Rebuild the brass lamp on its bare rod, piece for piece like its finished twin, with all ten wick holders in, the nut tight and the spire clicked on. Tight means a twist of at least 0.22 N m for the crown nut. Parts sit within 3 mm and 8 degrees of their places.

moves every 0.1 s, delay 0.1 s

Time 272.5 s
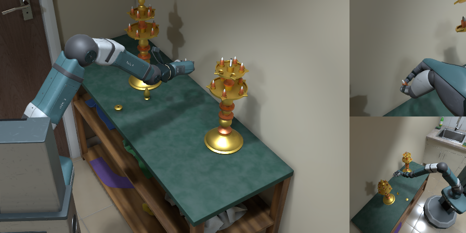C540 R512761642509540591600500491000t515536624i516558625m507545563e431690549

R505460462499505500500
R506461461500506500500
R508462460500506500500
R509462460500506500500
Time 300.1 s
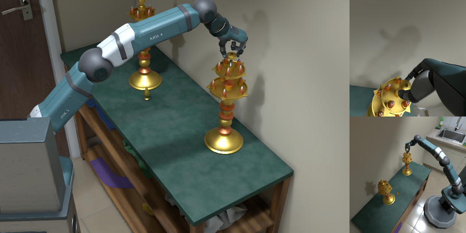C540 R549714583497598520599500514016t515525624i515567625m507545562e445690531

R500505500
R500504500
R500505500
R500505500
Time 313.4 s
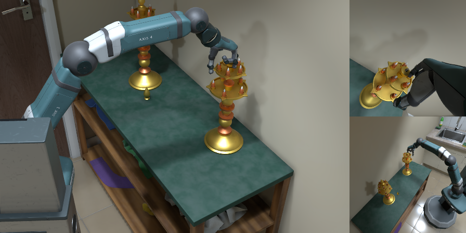C540 R542721574500600500592500539047t516503624i513588625m506544574e435681526

R491500501i503498500
R492500502i503500500
R493500503i503503500
R493500505i502505500
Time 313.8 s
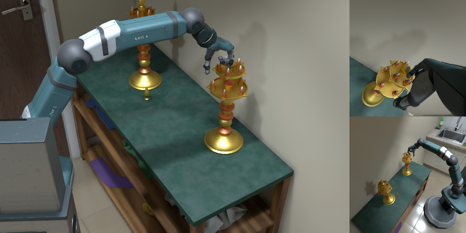C540 R538721574500600500592500539044t516503624i515582626m506544574e432679525

R494501505500499500500i501507500
R495501506500498500500i500508500
R495501507i500509500
R496501508i500509499
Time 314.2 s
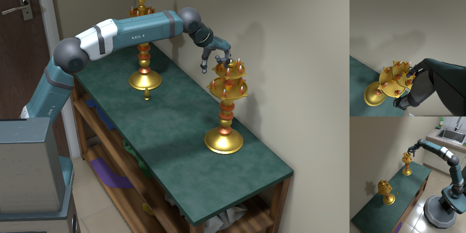C540 R536721575501600500592499540045t516503624i516584626m506544574e430678524

R497501509499498501500i501510499
R499501509i501510499
R501501509500499500500i500511499
R502501508500499500500i500511499
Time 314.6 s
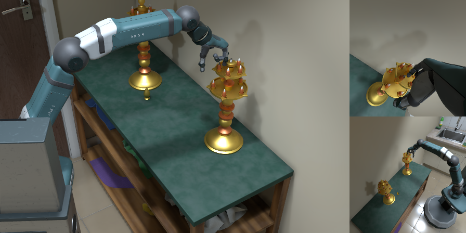C540 R535721577500600500591500542046t516503624i516586626m506544574e430678525

R503501508i499512498
R505501508500499500500i499513498
R506501506i498514498
R507500504
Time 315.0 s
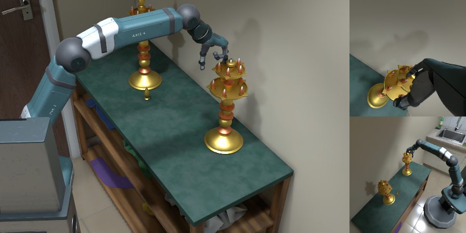C540 R535721580500600500590500543047t516503624i517587626m506544574e431679527

R507500503i497509498
R508500502i497505498
R507500501i498502499
R507500500i498499500
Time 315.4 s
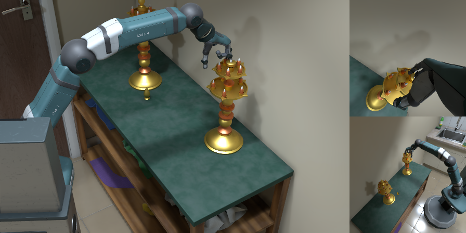C540 R538721582500600500590500543052t515503624i515598624m506544574e434682528

R507500498i499496501
R507500498500501500500i499494501
R506500497i500493501
R505500496i500493501
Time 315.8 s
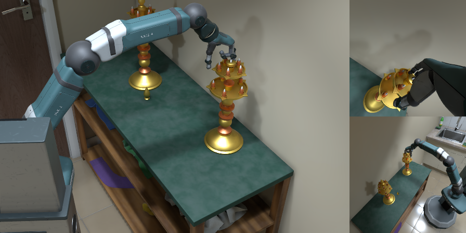C540 R540722582500600500590500543052t515503624i514597624m506544574e437684529

R505500495500501500500i500494501
R505500493i499493500
R504500492500502500500i499493500
hold
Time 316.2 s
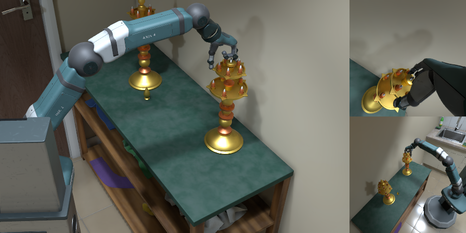C540 R542721582500600500591500542050t516503624i516594625m506544574e438685529

Ri498492501
hold
Ri499491501
Ri499490501
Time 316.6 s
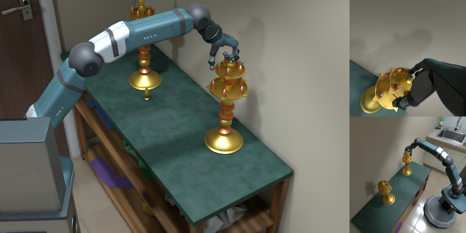C540 R543722581500600500591500541050t516503624i515594625m506544574e439685529

R500500497i500489501
R500500495
R500500493500501500500i500489501
R498500491i500488501
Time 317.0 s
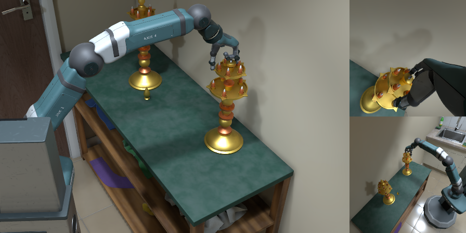C540 R543722580500600500591500541050t516503624i515593625m506544574e439685529

R497500491500502500500
R496500492i500487501
R495500493i501487501
R494499495i502487501
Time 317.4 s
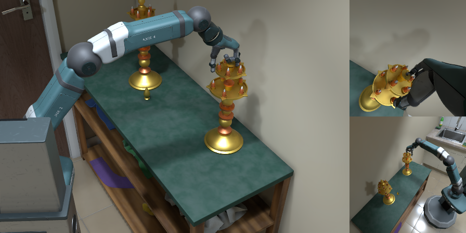C540 R543722577500600500592500539049t516503624i513592625m506544574e437683527

R493499496
R492500497500500500500i503491500
R491500499i504494500
R491500500i503498500
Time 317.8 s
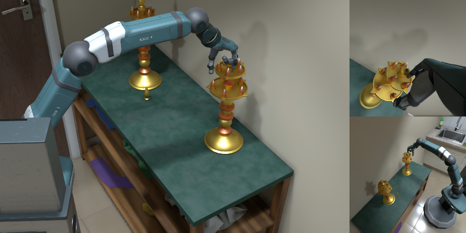C540 R542722574500600500592500539045t516503624i513584626m506544574e435681526

R492500501i503501500
R492500502i502503500
R493500503i502505500
R493500505500498500500i502506500
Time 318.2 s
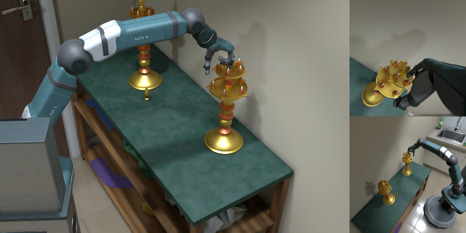C540 R539722574500600500592500538044t516503624i515582626m506544574e432679525

R493500506i501507500
R494500507i501508500
R495501508500498500500i501509500
R496501508i501509499
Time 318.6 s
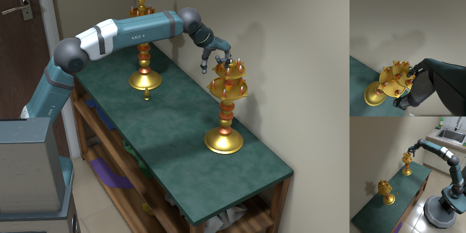C540 R536721575500600500592500540045t516503624i516584626m506544574e430678524

R497501509i501510499
R499501509500498501500i501510499
R500501509i501511499
R502501509i500512499
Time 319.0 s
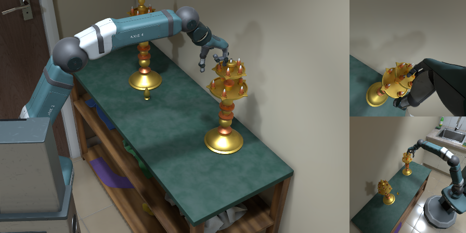C540 R535721577500600500591500541046t516503624i516586626m506544574e430678525

R503501508500499500500i499513498
R505501507
R506501506500499500500i498513498
R507500505i497512498
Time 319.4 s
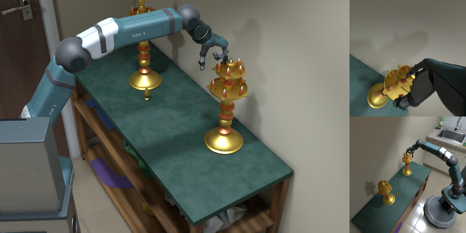C540 R535722580500600500590500543048t516503624i517589626m506544574e431679527

R507500503
R507500501i497504499
R508500500i497502499
R508500500i497499499
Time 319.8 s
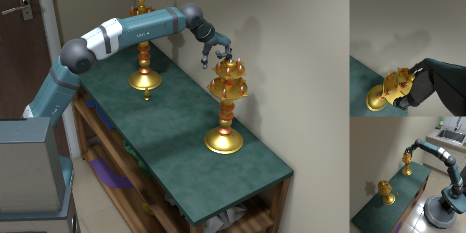C540 R537722582499600500590501543052t515503624i516598625m506544574e434681528

R508500499i498498500
R507500497500501500500i499495500
R506500497i499495501
R505500496i500494501
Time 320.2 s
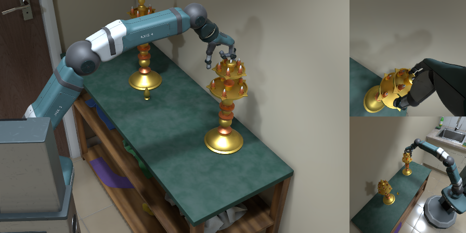C540 R540722582500600500590501543052t515503624i514597624m506544574e437684529

R505500495500501499500i499494501
R505500493501502500500i499493501
R504500492i499493501
R503500491500501500500i499493501
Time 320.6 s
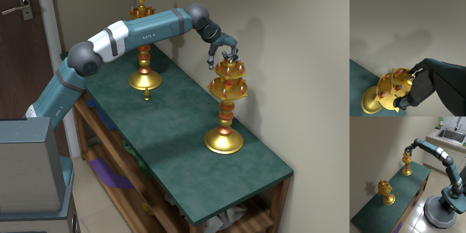C540 R542722581500600500591500542050t516503624i515594625m506544574e438684529

R501500491500501500500i499492501
R500500491i499491501
R499500491500501500500i500489501
R497500492500501500500
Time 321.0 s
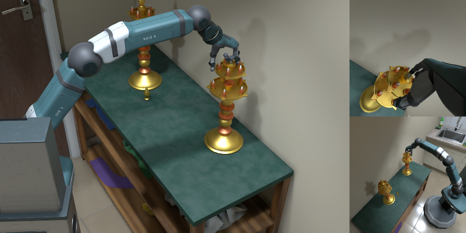C540 R543722579500600500591500540051t516503624i514595625m506544574e438684528

R495500493i501489501
R494499494500501500500i502489501
R493500495i502489501
R493500497i503490501
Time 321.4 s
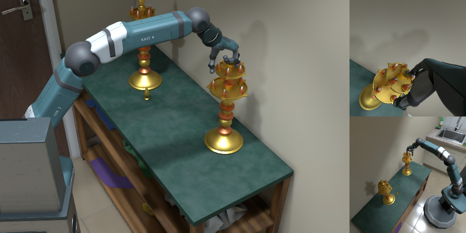C540 R543722576500600500592500539049t516503624i513592625m506544574e436682526

R492500499
R491500500
R491500501i503496500
R492499502i503499500
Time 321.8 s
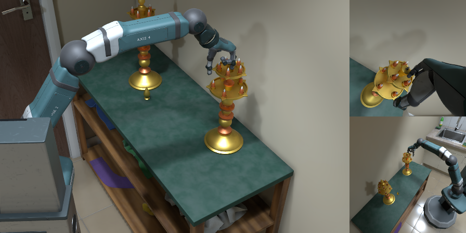C540 R540722574500600500592500538045t516503624i514584626m506544574e433680525

R493500503i502502500
R493500505500498500500i502504500
R493501506i501506500
R494501506i501508500
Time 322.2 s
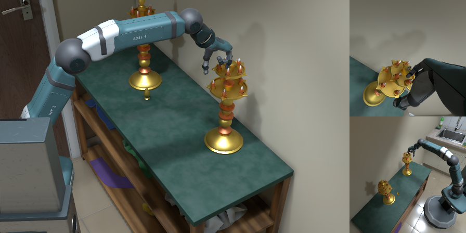C540 R537722574500600500592499539044t516503624i516582626m506544574e431679525

R495501506500499501500i500509500
R496501508499498501500i500509499
R498501509i500509499
R499501509500498500500i500509499
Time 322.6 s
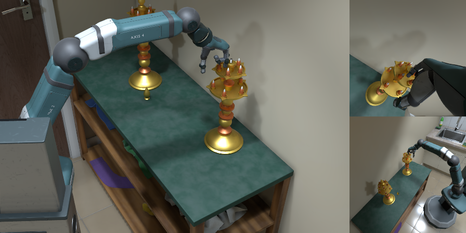C540 R535722576500600500591500541046t516503624i516585626m506544574e430678525

R500501508i500510499
R501501506i500511499
Ri500512498
Ri500513498
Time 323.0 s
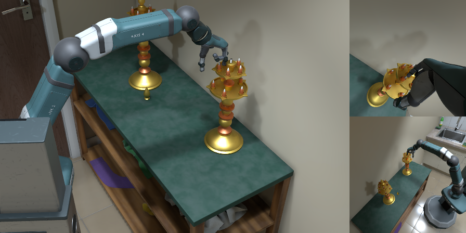C540 R534722578500600500591500542046t516503624i516586626m506544574e430678526

Ri499514498
Ri499514498
Ri498514498
R503500502i498515498
